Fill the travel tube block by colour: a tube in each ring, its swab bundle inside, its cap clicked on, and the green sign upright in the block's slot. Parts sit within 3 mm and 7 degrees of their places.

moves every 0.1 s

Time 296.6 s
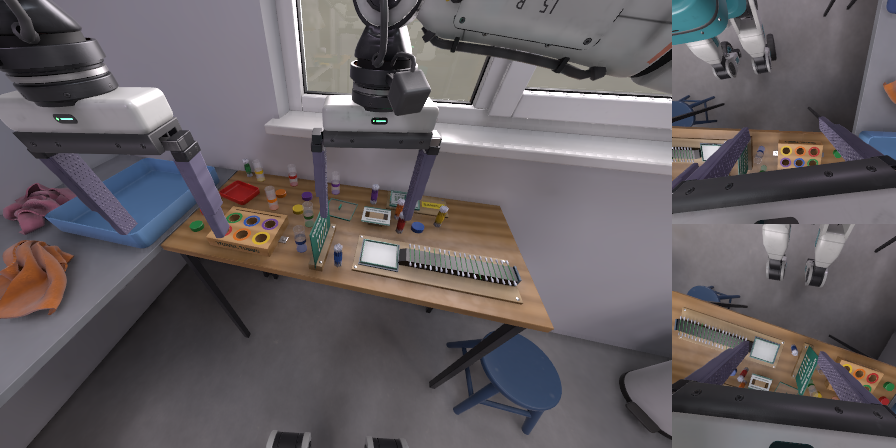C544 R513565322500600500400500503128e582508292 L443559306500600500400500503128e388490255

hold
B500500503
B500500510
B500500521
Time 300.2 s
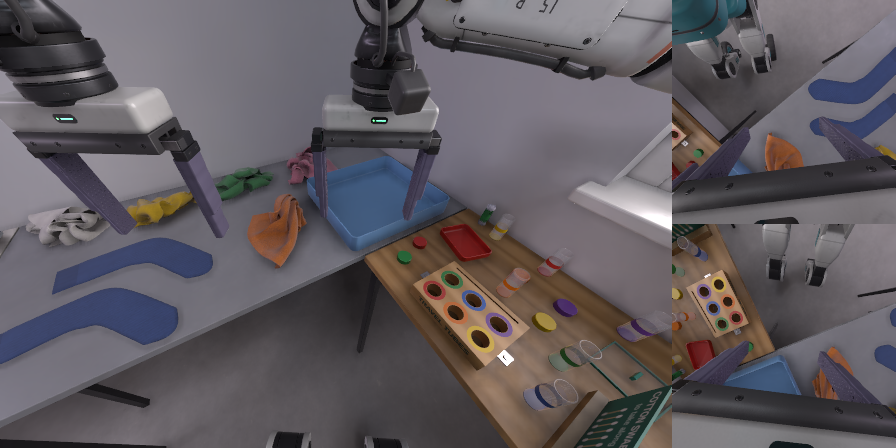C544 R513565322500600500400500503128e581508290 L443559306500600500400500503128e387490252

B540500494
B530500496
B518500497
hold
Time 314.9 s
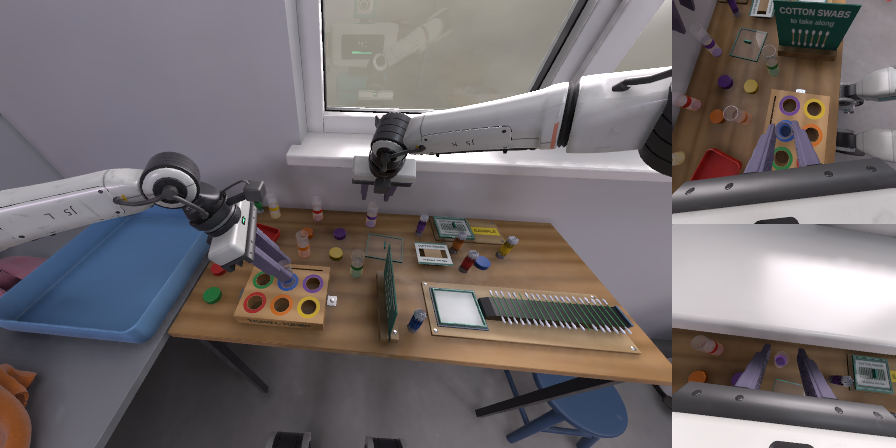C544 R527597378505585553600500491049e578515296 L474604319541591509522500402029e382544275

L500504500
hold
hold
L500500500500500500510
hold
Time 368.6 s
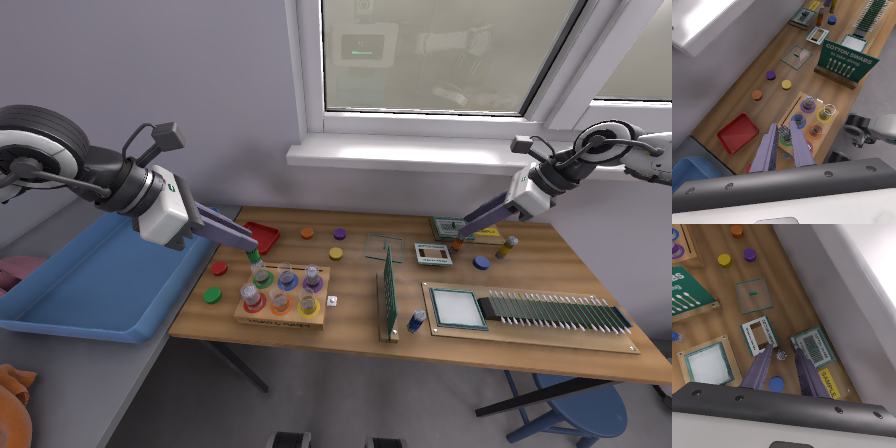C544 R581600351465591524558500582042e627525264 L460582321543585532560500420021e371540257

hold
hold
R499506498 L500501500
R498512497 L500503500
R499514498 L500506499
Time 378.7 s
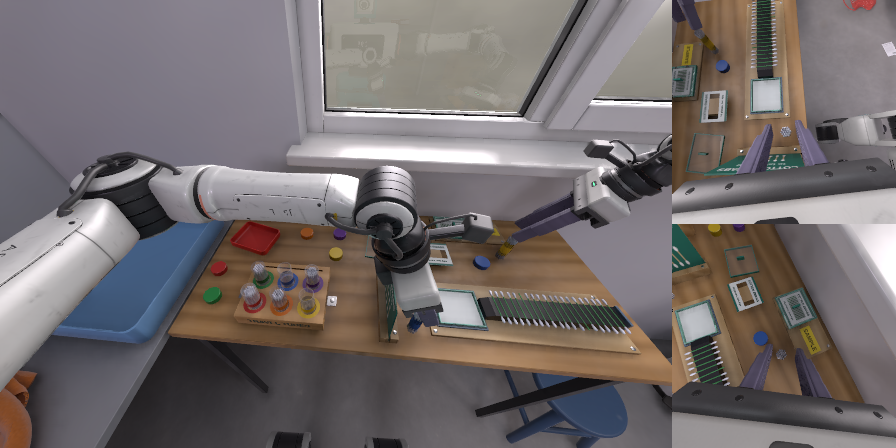C544 R611600347466591524558500582042e632527256 L543600298542591501501500400042e440543304

hold
hold
L499506499
L497512499
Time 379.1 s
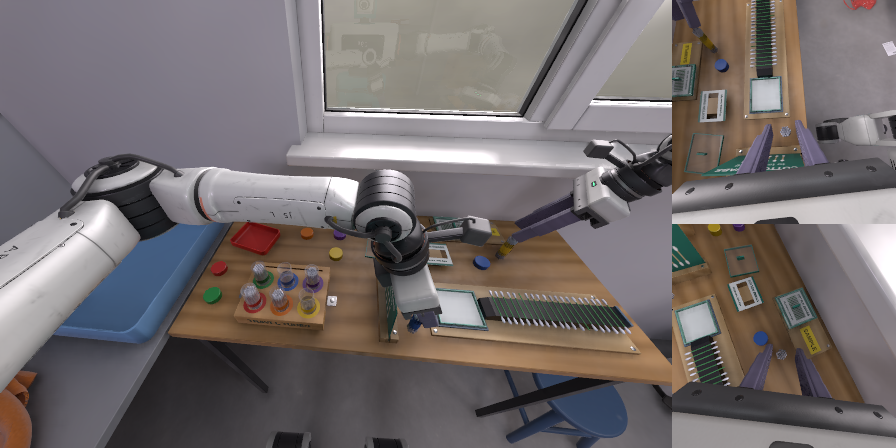C544 R611600347466591525558500582042e632527256 L542601297542591501501500400042e440543304

L498514499
L499513499500500500477
L500508500
L500503501
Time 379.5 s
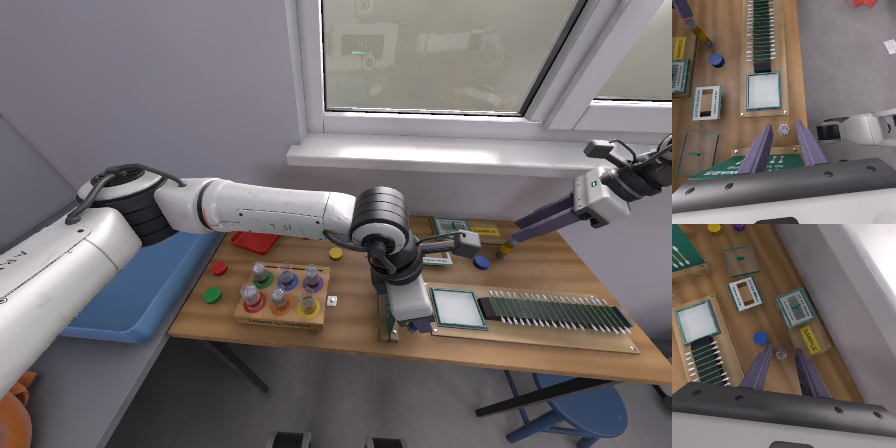C544 R611600347466591525558500582042e632527256 L542606297542591501501500400038e439546304

hold
hold
L500500500500500500496
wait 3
L500490499
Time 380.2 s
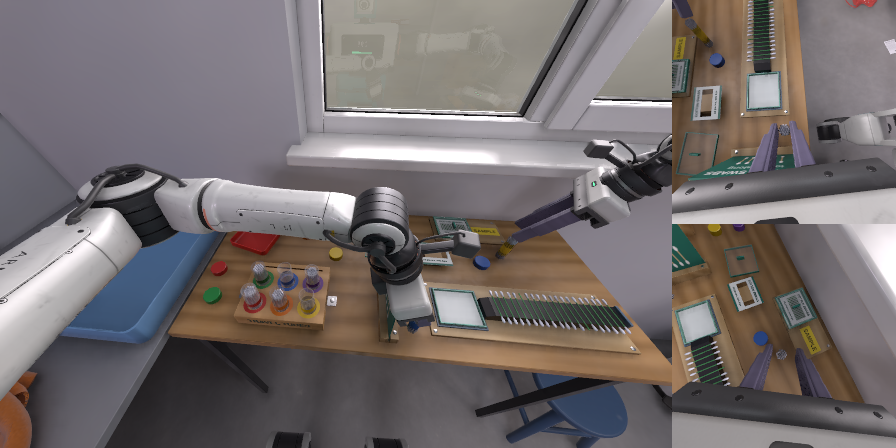C544 R611600347466591525558500582042e632527256 L542606297542591501501500400021e439546304

L499477499
L497464501
L495455502
L492450503
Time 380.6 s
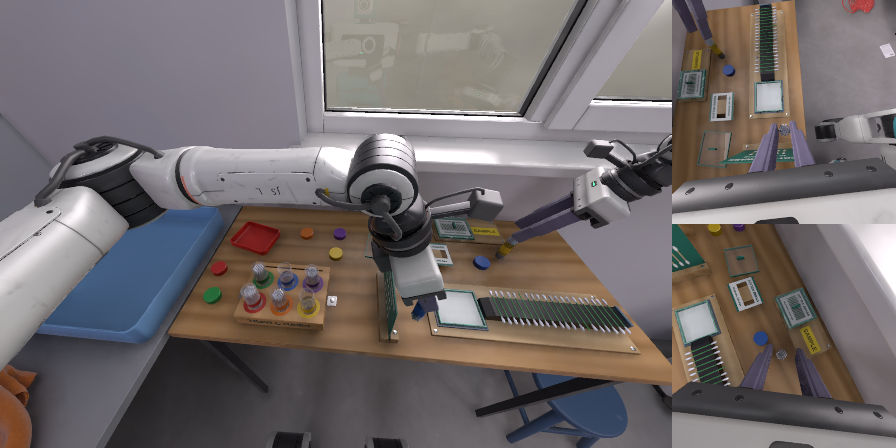C544 R611600347466591525558500582042e632527256 L541591298542591501501501400021e438539304

L488450504499500500500
L483452506
L478455508
L472458510
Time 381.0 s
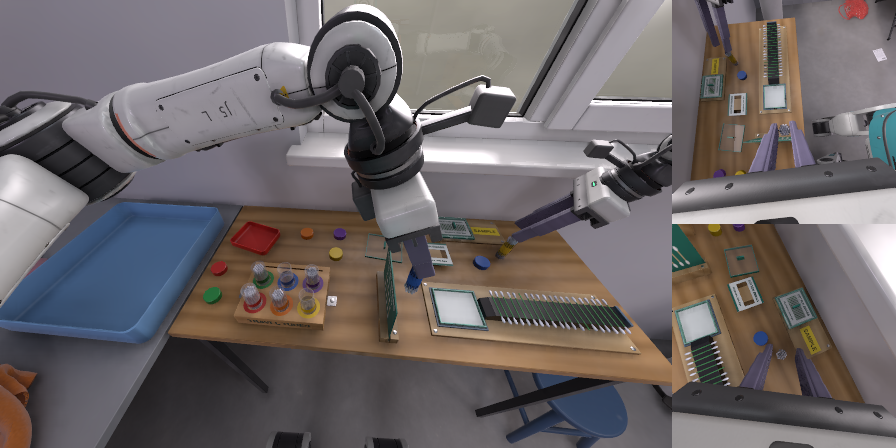C544 R611600347466591525558500582042e632527256 L532567301542591501501500400021e432529303

L468462511
L463468513
L459474515
L455481516
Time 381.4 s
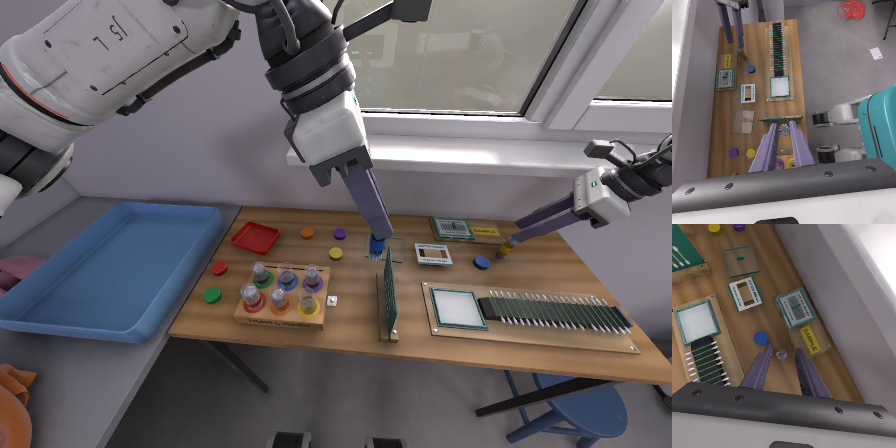C544 R611600347466591525558500582042e632527256 L515554306543590501501500400021e420524300

L453489516
L452498516
L452506517
L454514517
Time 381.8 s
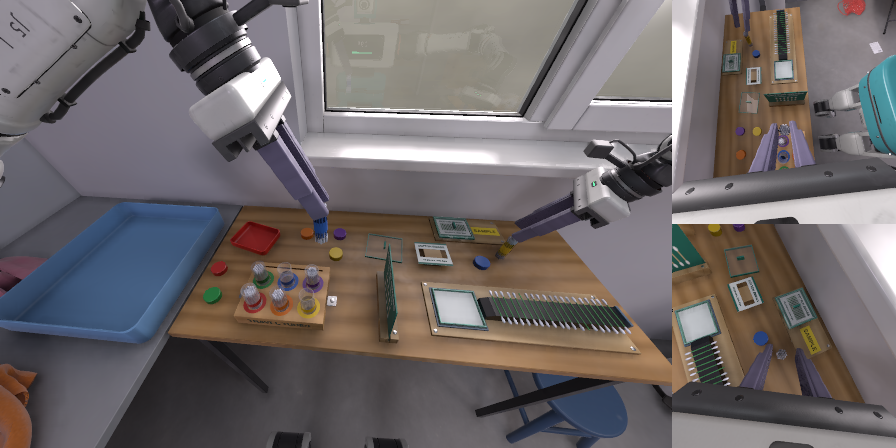C544 R611600347466591525558500582042e632527256 L493554313543590501501500400021e404528293

L457522515
L462531513
L468538511e473518480
L476542509
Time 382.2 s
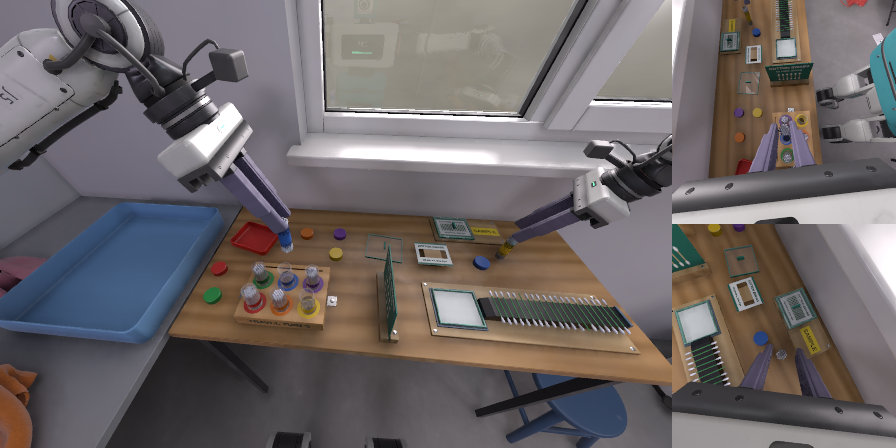C544 R611600347466591525558500582042e632527256 L477569318542591500501500400021e390537285

L484543505
L492534503
L497522501
L500512500
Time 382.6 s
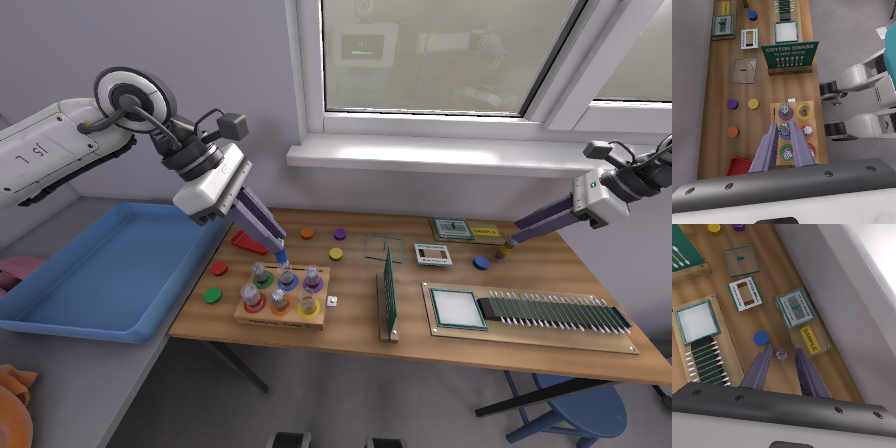C544 R611600347466591524558500582042e632527256 L474582319542591500501500400021e386543280

L500505500
hold
hold
R499506499 L500501500
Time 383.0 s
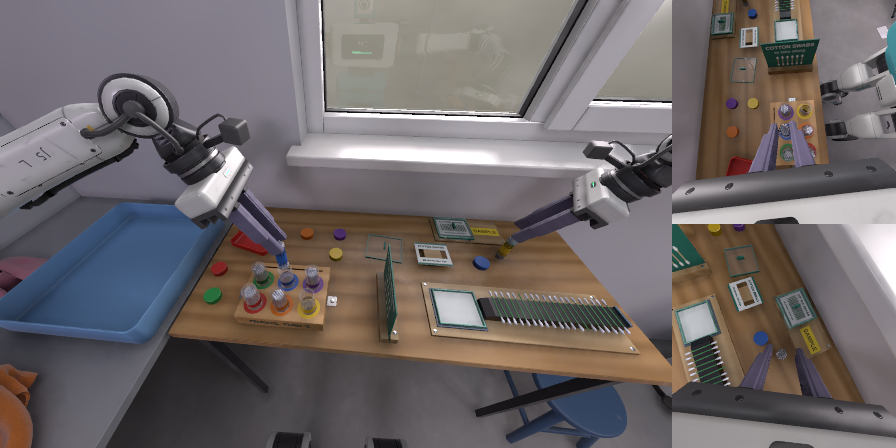C544 R611600347466591525558500582042e632527256 L474583319542591500501500400021e386544280

R498512499 L501503501
R499515499 L501506501
R500513499500500500476 L500510500
R500508500 L499517499
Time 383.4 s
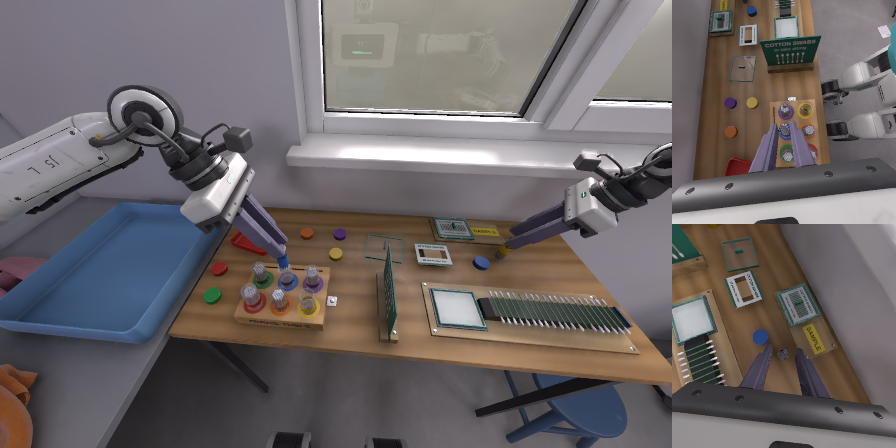C544 R610605347466591524558500582042e632529256 L474585319542591500501500400021e386545279

R500503500 L500523500
R500501500 L500526500
L500526500
L500520500
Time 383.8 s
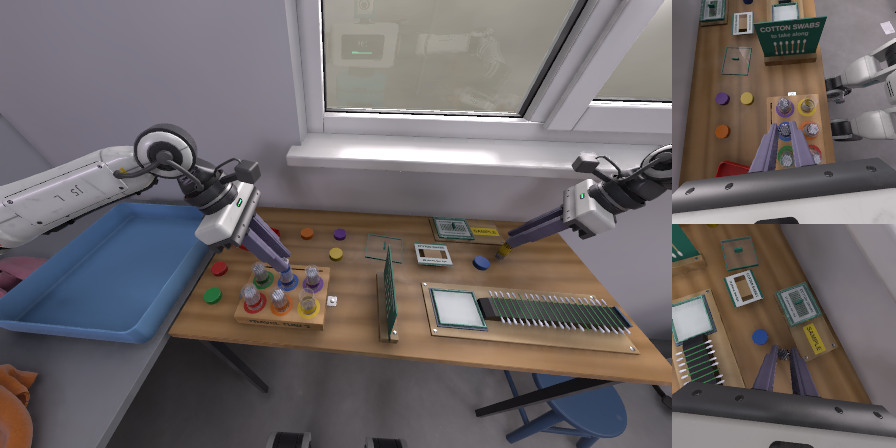C544 R610606347466591525558500582021e632529257 L474597319542591500501500400021e385549278

L500512500
R500500500500500500496 L500506500
hold
hold
hold
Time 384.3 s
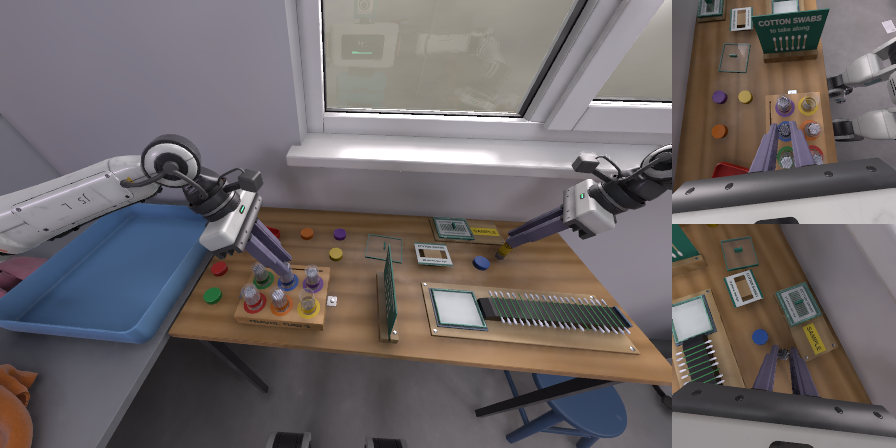C544 R610606347466591525558500582021e632529257 L474600319542591500501500400021e385551277

R499489499 L500499500500500500510
R496477498
R485467495500499500500
R473463492
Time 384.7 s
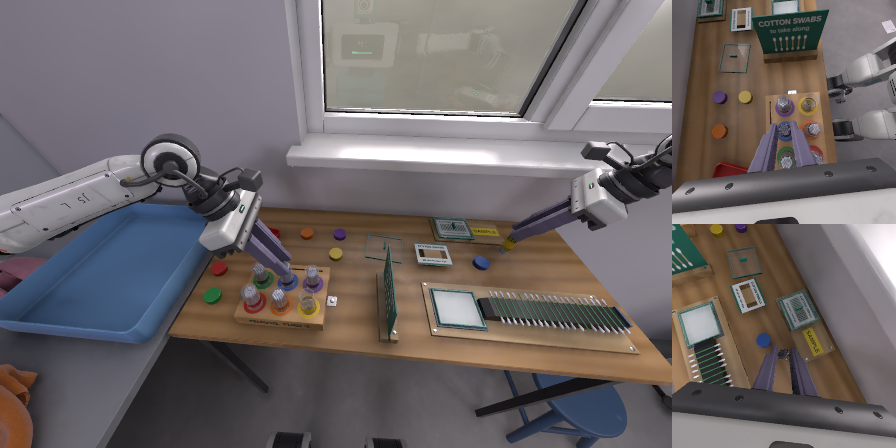C544 R607598345466591525557499582021e633527254 L474599319542591500501500400031e385551277

R464465489499498500500
R459469487499497501500 L500498501
R456474486 L500493501
R454477485500498501500e498488498 L500487504500499500500
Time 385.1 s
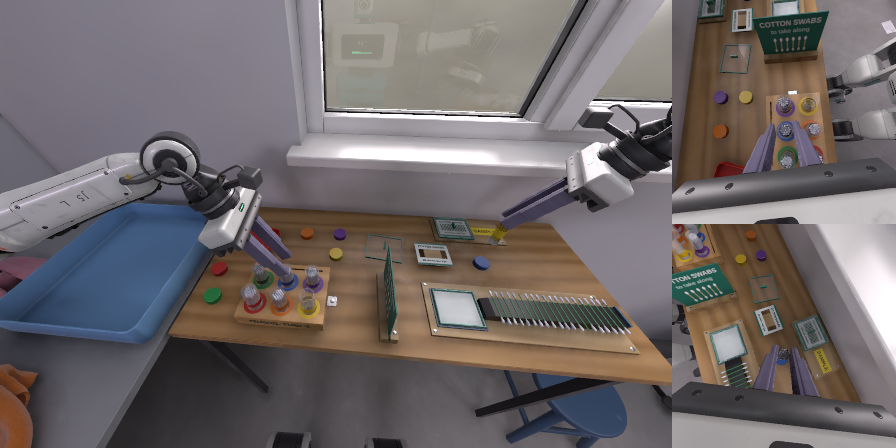C544 R590584340465591523555500583021e633523252 L474598320542591500501500400031e385550278

R452479485500497500500 L502488513500494500500
R451482485500497500500 L504494524500490500508
R451485485500497501500 L505500534501486500500
R451486484500497501500 L506505540501484500516
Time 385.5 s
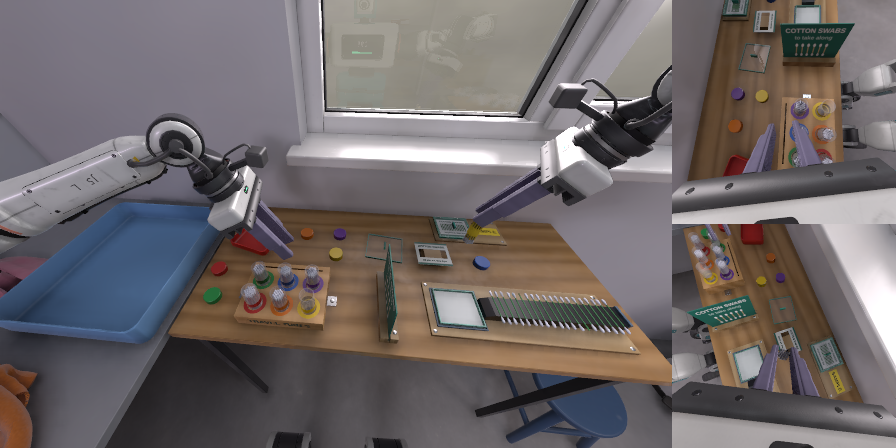C544 R572576334465591523552499585021e631517253 L475595327542591505512500401031e388549281

R450487484499497501500e489483512 L506509542500483500500
R450488485 L506511542500482500508e517500514
R449490484500498501500 L506514542501482500500
R449491483500497501500 L506517542501482500500
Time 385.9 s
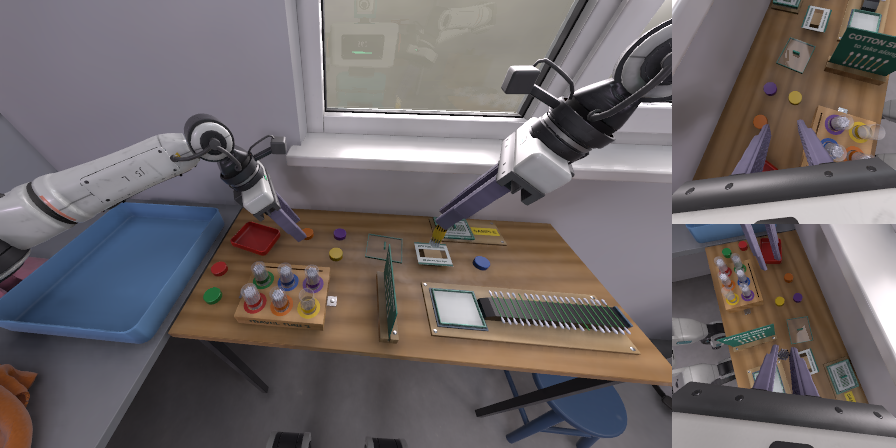C544 R547570325463591521549500587021e626510259 L478600348539591517541499409050e396550288

R449493484500497501500 L505524540501483500500
R449494484500497500500 L505527535501485500500
R449496484500497500500e472479519 L503524522501491500500
R449497484500497501500e469479518 L501519509501496500500
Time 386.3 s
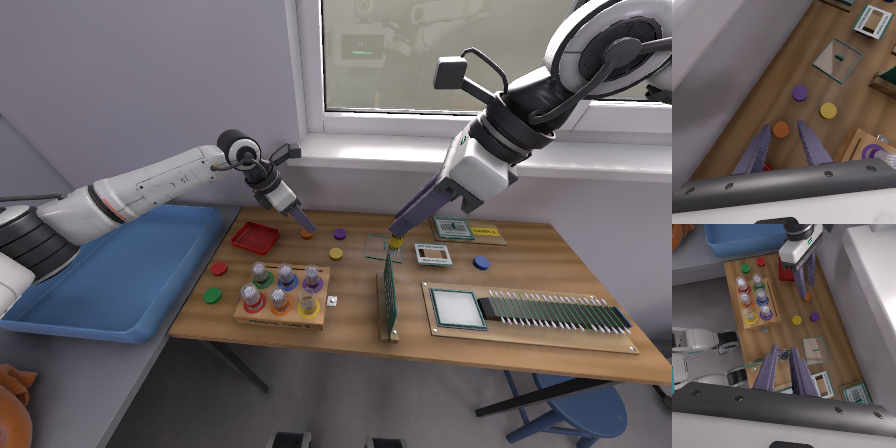C544 R524567317463591519545500589021e614501268 L480610362534591524558499419050e404554292

R449500484500497501500e467481519 L500511503
R449503484500498501500 L501505501
R450507484500498501500
R451512485500497501500
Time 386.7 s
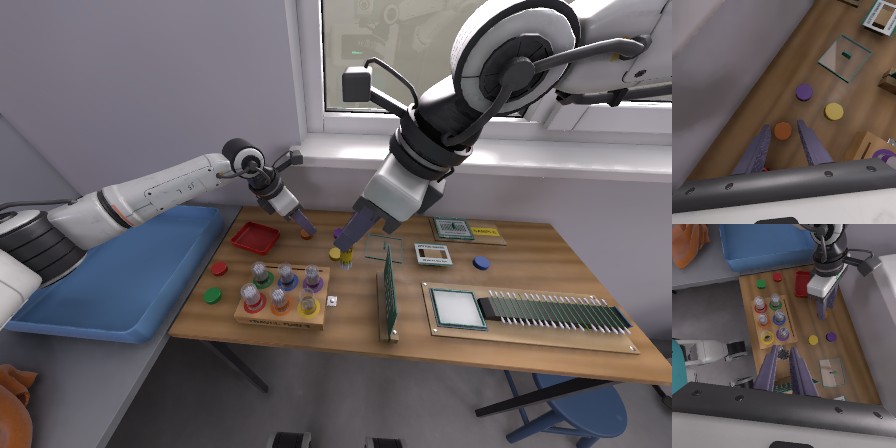C544 R504568311462591518543500590021e598493276 L480613363534591525559500420050e405555292

R456520487
R465527489500498501500
R479526493e475499509
R492520498e487500505
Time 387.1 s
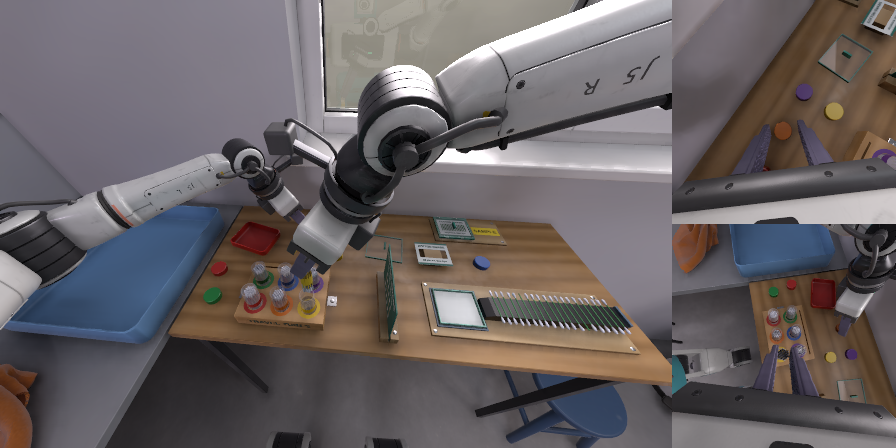C544 R487578305461591516539501592021e582492283 L480613363534591525559500420050e405555292

R499511500
R501505500
hold
hold
R500501501
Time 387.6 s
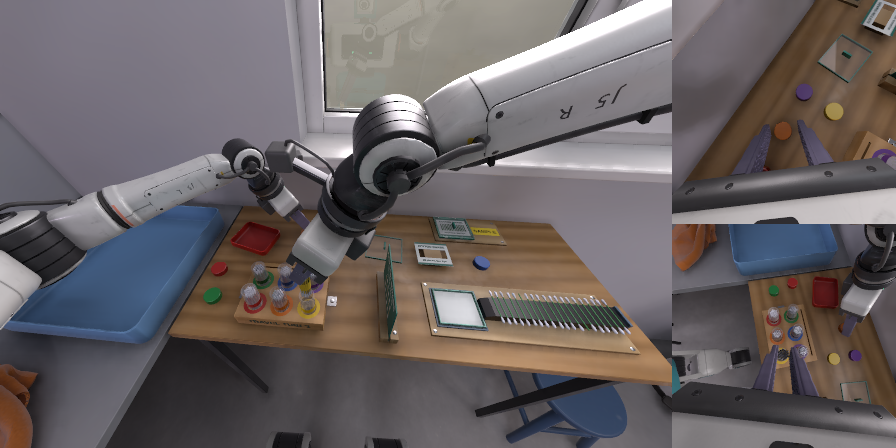C544 R486582305461591516539501592021e581492283 L480613363534591525559500420050e404555292

R500502501
R500506500
R500511500
R500517500
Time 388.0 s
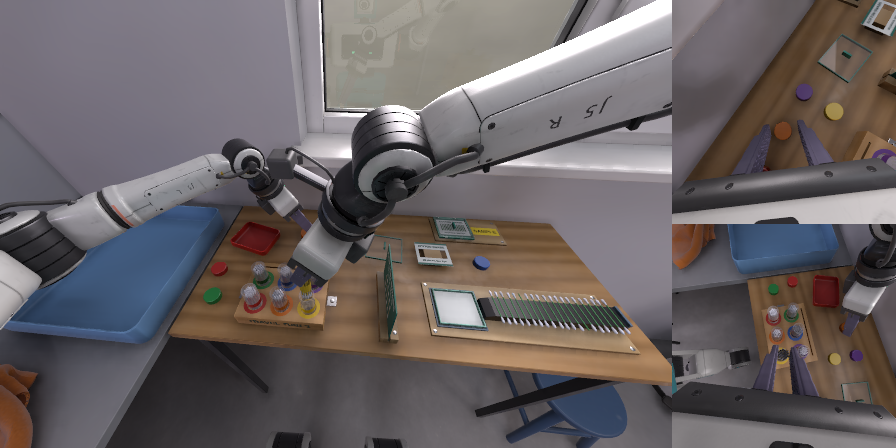C544 R486585305461591516539500592021e580493284 L480613363534591525559500420050e404555292

R500522500
R501526500
R500527500
R500521500
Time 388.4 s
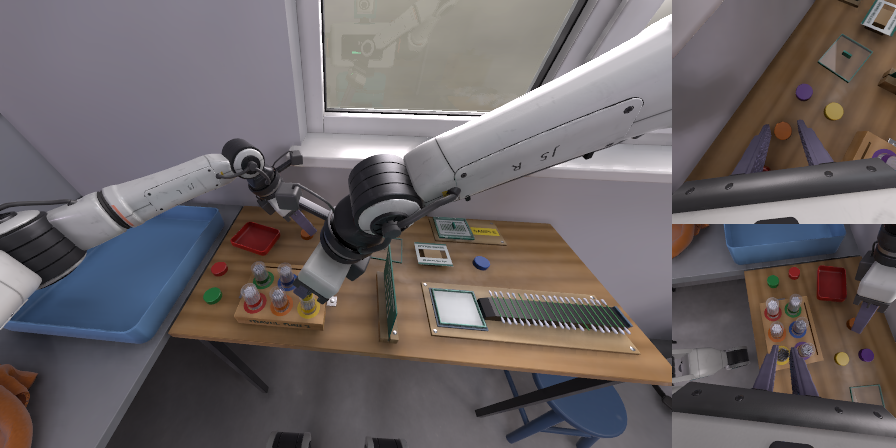C544 R486596305461591516539501592021e577496287 L480613363534591525559500420050e404555292

R500512500
R500505500
R500501500
R500500500
hold
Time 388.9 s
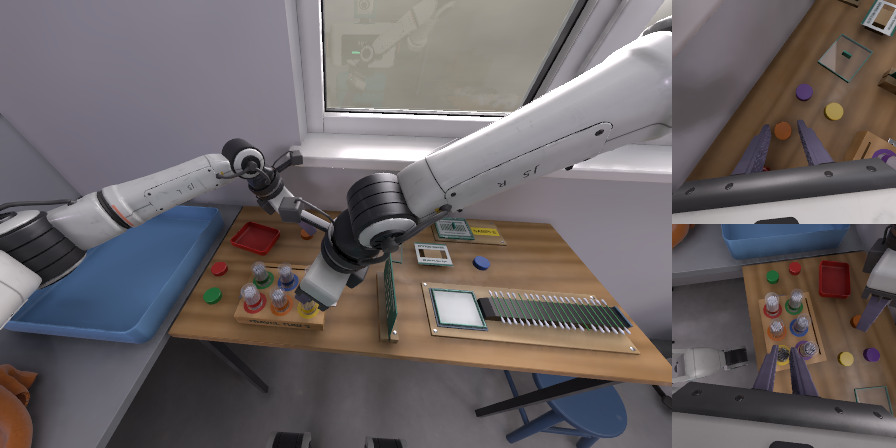C544 R486599305461591516539500592021e575497288 L480613363534591525559500420050e404555292

R500500500500500500510 L500501500
L499508502
L498515504
L498518503
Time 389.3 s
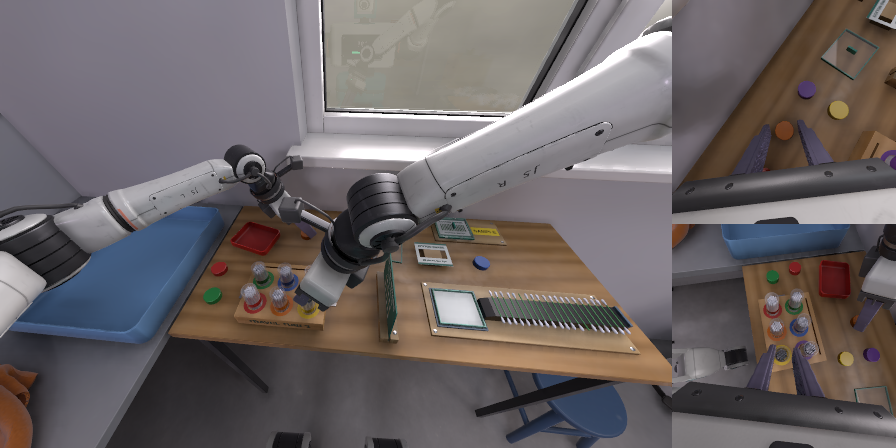C544 R486599305461591516539500592031e575497288 L480616364534591525560500420050e405557292

L499516501500500500479
L500510500
L501503500
hold
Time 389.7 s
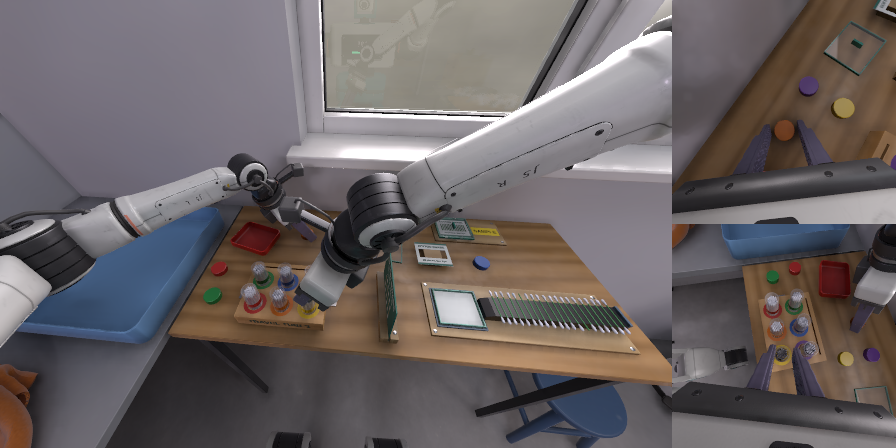C544 R486599305461591516539500592031e575497288 L480621364534591525559500420038e406559292

L500500500
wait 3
L500500500500500500490
hold
hold
R501488500 L500490499
R504476501 L499479496500501500500
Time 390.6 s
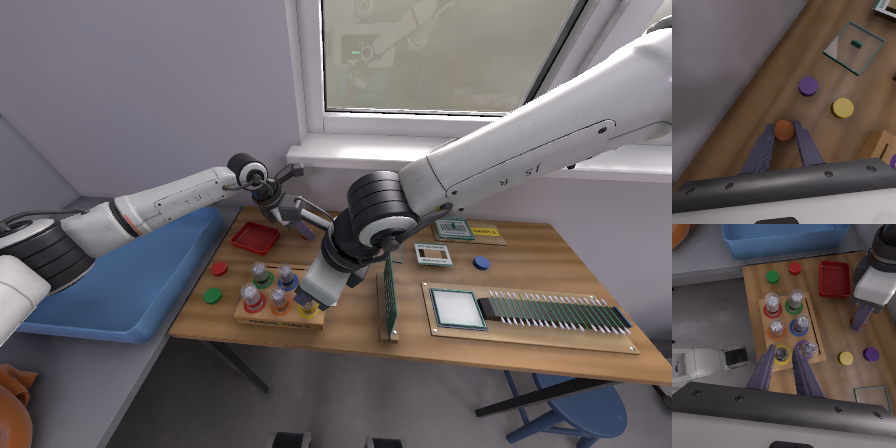C544 R486597305461591516539501592031e576497288 L480620364534591525559500420036e405558292

R516470505501500499500 L498469486500504500500
R530470509 L497465475500507500500
R542476512e547503481 L496466466500510500500
R549485515499500500506e550509479 L496470459499513500500
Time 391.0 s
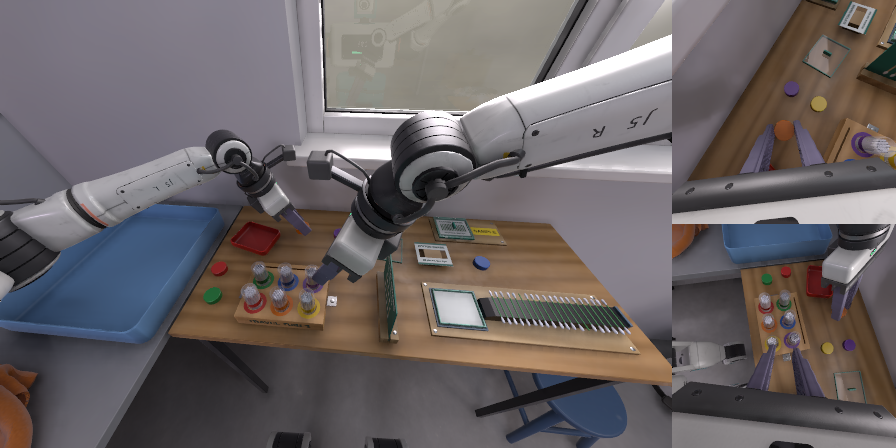C544 R498585309461591517540499592031e592495281 L478605354536590523552501414036e398552289

R552493516e548515479 L495475455499514500500
R553498516500500500510e545518478 L494479453499515500500
R553502516 L494483451499516500500
R553504516500500499504 L494485450499516500500
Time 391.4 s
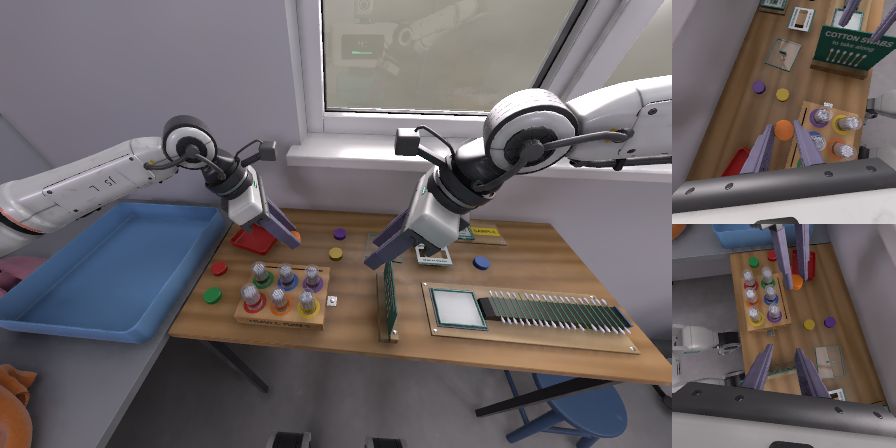C544 R521583316460590517539500592041e613503272 L476595334540590515532501405036e389549282

R553506516 L494489449499516500500
R552508517500500499504 L494493449499516500500
R552510516e521518480 L495501453498515500500e485496484
R552511516e518517481 L496508460498513500500
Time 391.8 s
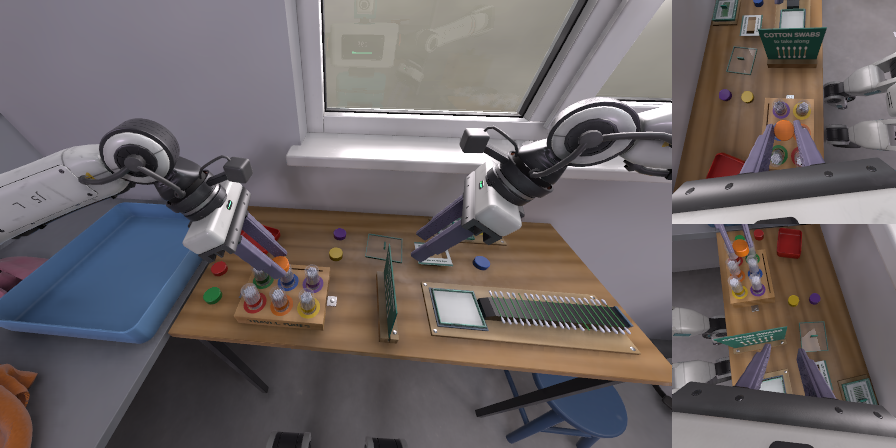C544 R542586323461590517539500592049e625513262 L474592315542590506512501401036e381547274

R552513516e515517483 L497512474499508500500
R551515516e512515486 L499513489500504500500
R550516516e509514490 L500509497
R550518516e508518492 L500504499
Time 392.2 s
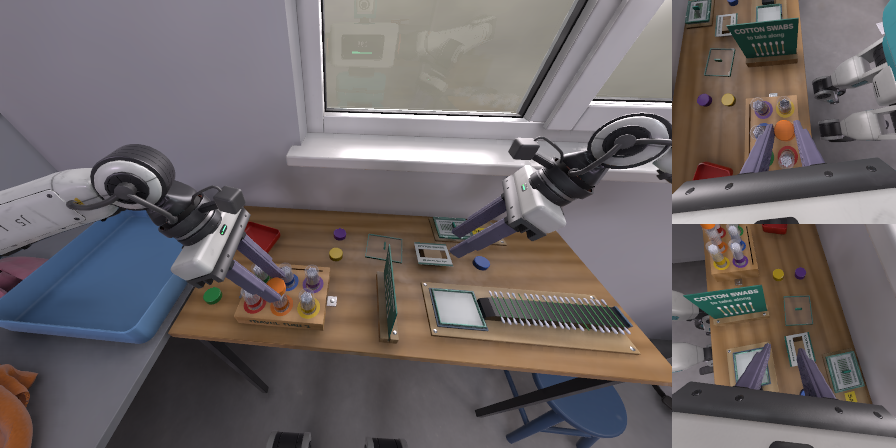C544 R567593331461590516539500592049e631521256 L473597305543590501501500400036e379548270

R549521515e506519495 L500502500
R547524514
R544527514 L500500500
R538530512
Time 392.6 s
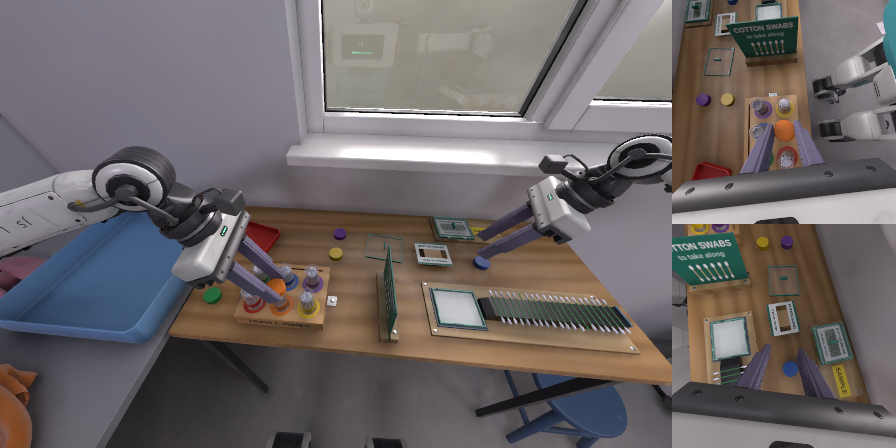C544 R588603338461591516539500592049e633528255 L473597305542591501501500400036e379548270

R524528508
R511521504
R504512502
hold
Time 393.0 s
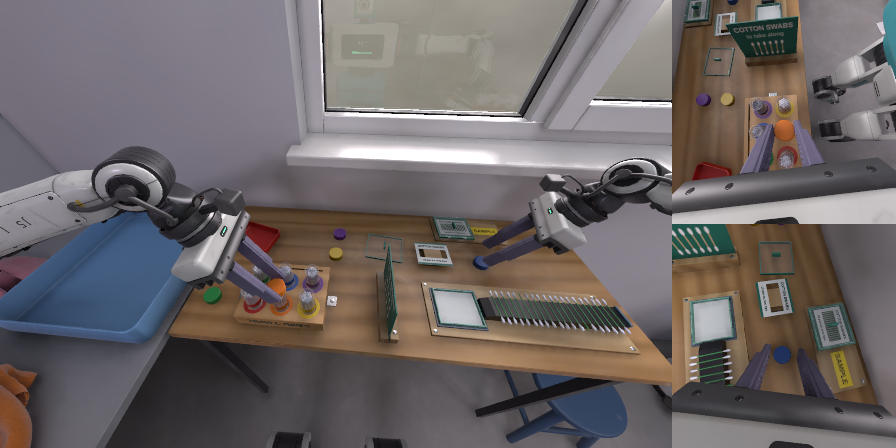C544 R595613340461591516539500592049e632531258 L473597305542591501501500400036e379548270

R500501500
hold
hold
R500509499 L500501500
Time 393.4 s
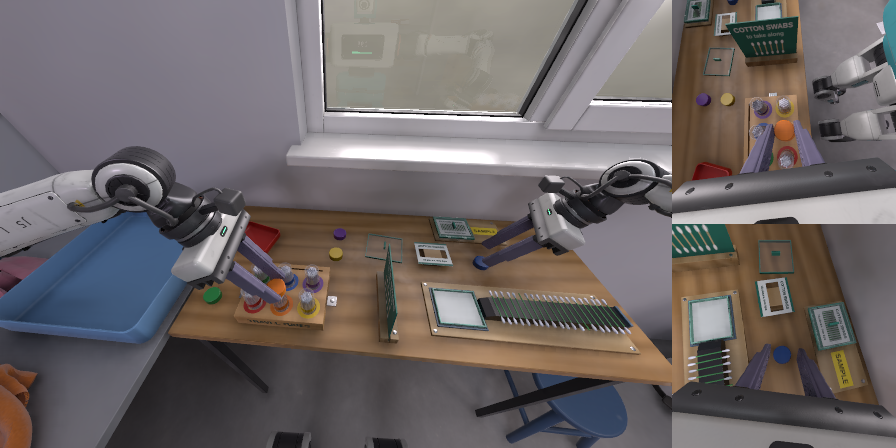C544 R595613340461591517539500592049e632531258 L473597305542591501501500400036e379548270

R500517499 L500503500
R500518499 L500506500
R499515500500500500480 L500508500
R499509500 L500509500
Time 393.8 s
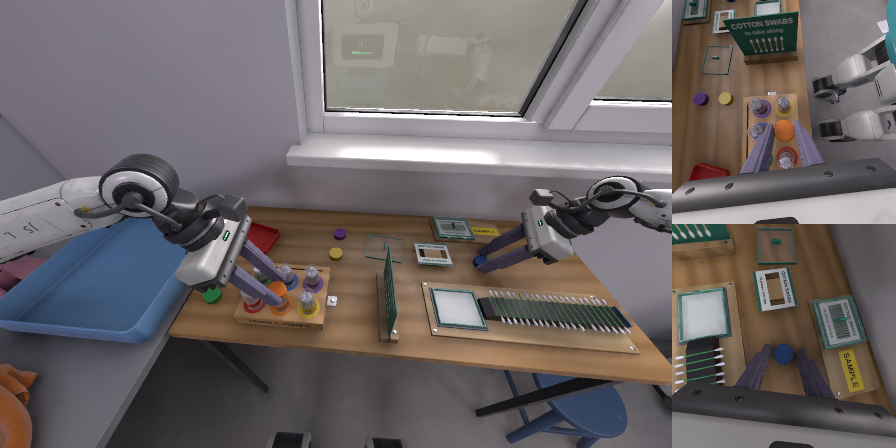C544 R595621340461591516539500592049e632534259 L473600305542591501501500400036e379549270

R500504500 L500510500
L500509500
L500510500
L500512500499500501500
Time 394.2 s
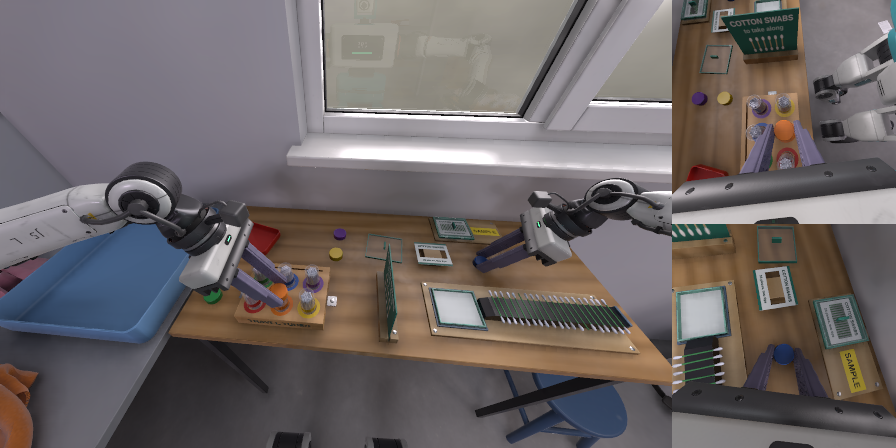C544 R595621340461591517539500592036e632534259 L474602306543590501501501400036e378550270

L500512500
hold
R500500501500500500490 L499512499
hold
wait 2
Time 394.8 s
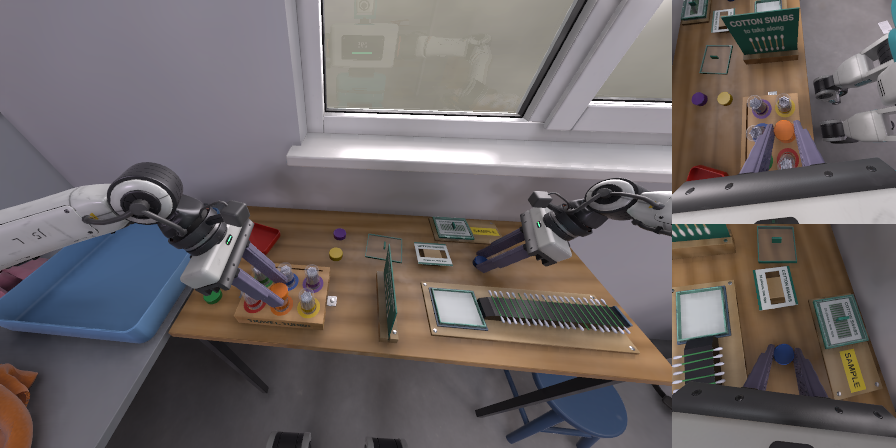C544 R595621340461591517539500592036e632534259 L474602306544590501501501400036e379550270

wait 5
R499501501
hold
hold
hold
R500490501 L498505499
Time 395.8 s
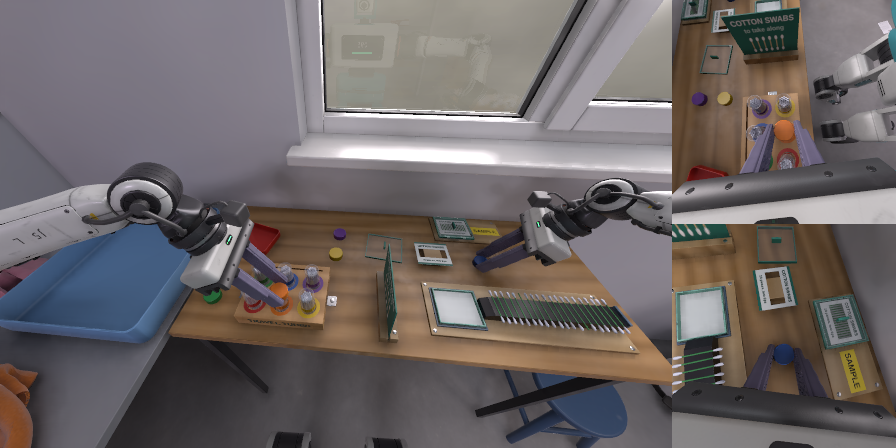C544 R595621340461591517539500592036e632534259 L474602306544590501501501400036e379550270

R499478501e501489496 L498499499499500502510
R493464500 L499498499499500501509
R486457498
R476457496
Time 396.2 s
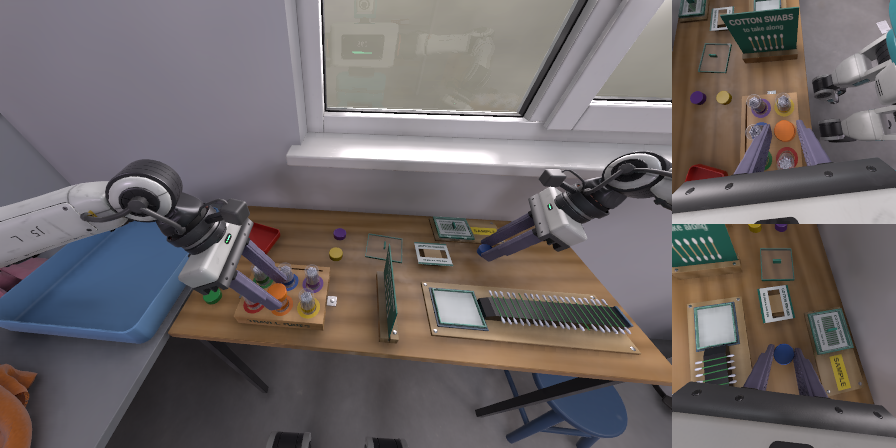C544 R592607340462591517539499592036e632529256 L473602305543590500501500400046e379550270

R468461495
R461467494
R456473493e494484506 L500499500
R454479493 L500491500
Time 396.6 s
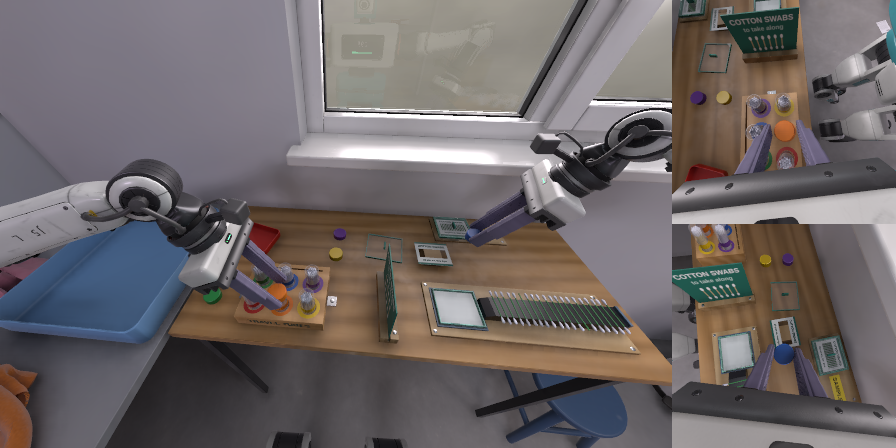C544 R575592337462591517539499592036e631523257 L473601305542591500501500400045e379550270

R452483493 L498483501500499501500
R450486493 L490482506500496502500
R449489493 L481485511500493504500
R448492493e483484519 L471492517500489506500
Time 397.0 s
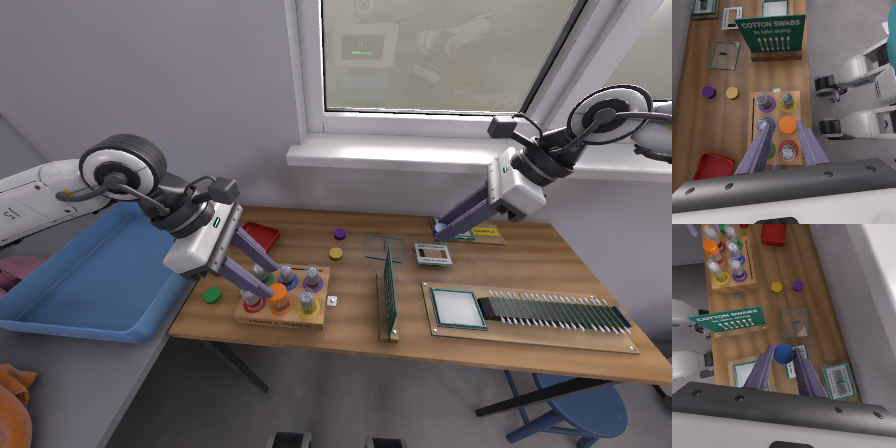C544 R553585333462591517539500592036e626517264 L469594308539592503507500400045e378547270

R448494493500500501500e480484521 L464499521499486508503
R449496492e477485522 L461505522498485508500
R449499492e473485523 L461508522498485508505
R448500493 L462511522498485508500
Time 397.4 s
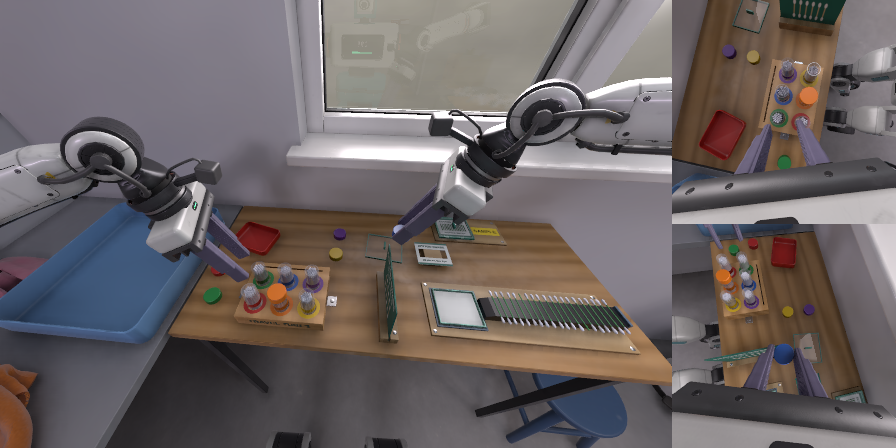C544 R530584329462591517540500592036e615509273 L452595317527596508529499404049e376544266

R448501493 L462514523498485509500
R449503493 L462518522497486508500
R449505492 L462521522497486508500
R449506493e458490520 L464525521497486507500
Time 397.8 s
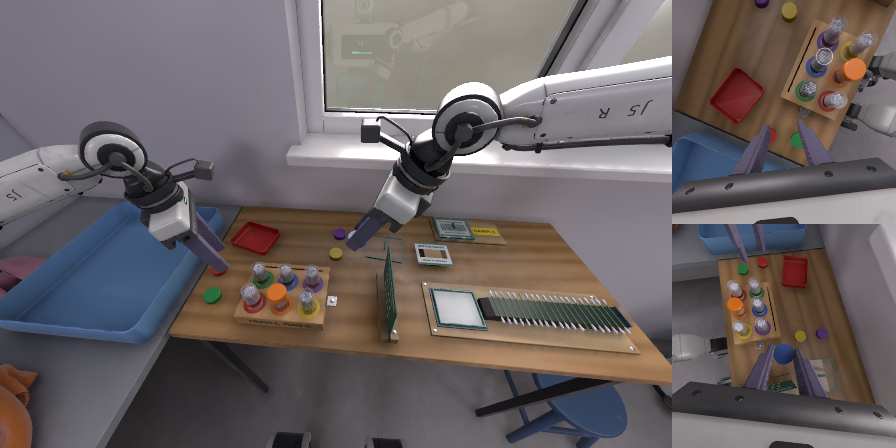C544 R510584326462591517540500592036e599504283 L437602325516598508547499412050e376545266

R449508493e456491518 L470527517497488506500
R449510492e455495516 L482524511498493504500
R450512493e454499515 L493517505500497502500
R454515494e456502512 L498510501500499501500
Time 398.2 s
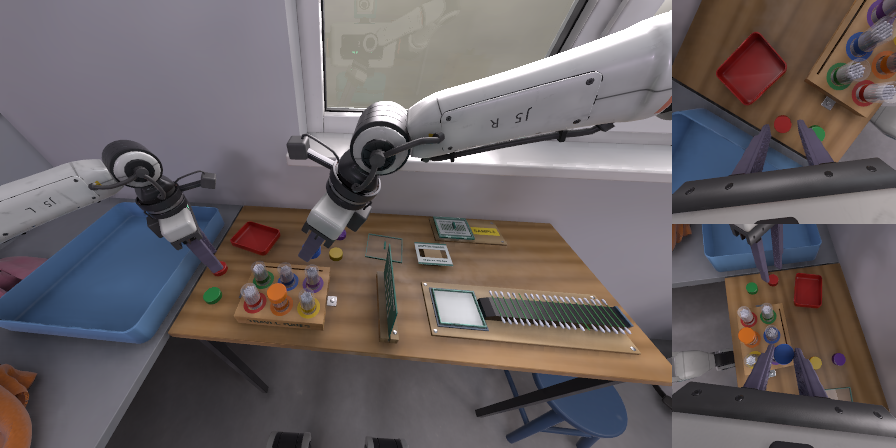C544 R485589322462591516540500592036e578502290 L427613331507600505560500420050e377548267

R459518494 L499504500
R474518496
R488514499 L500500500
R497509500
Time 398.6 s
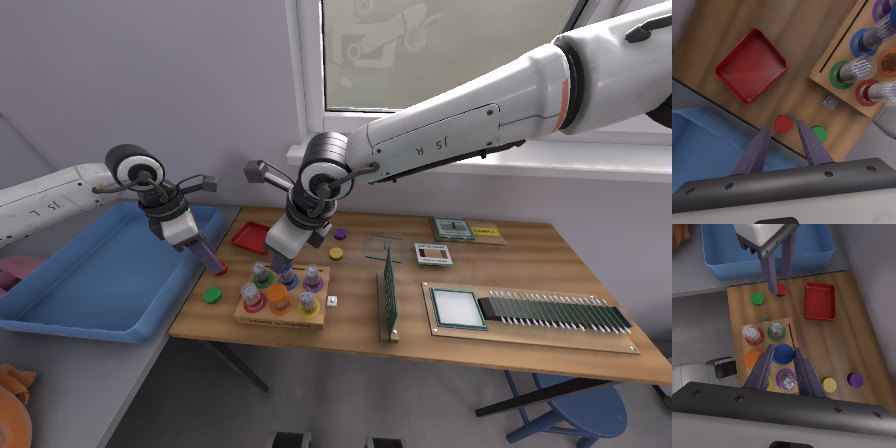C544 R473596320462591517539500592036e566504293 L426614331507600505560500420050e377548268

R499504500
hold
hold
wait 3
R501500499
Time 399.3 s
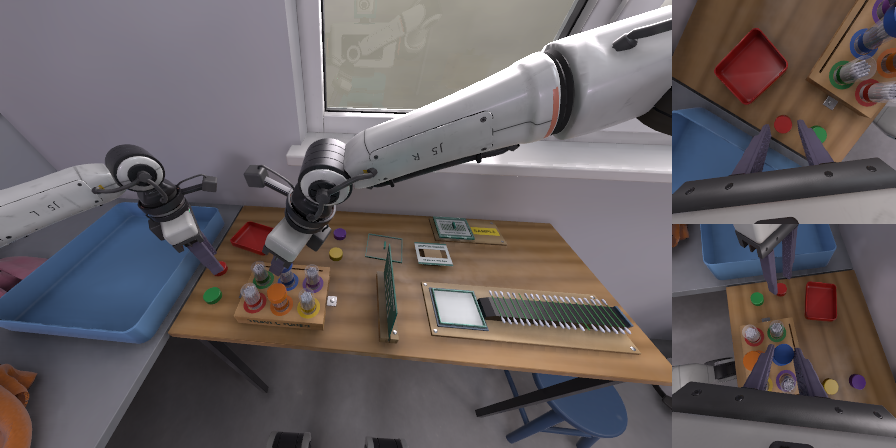C544 R472597320461591517539500592036e565505294 L426614331507600505560500420050e377548267

hold
hold
hold
R500501500 L500508502
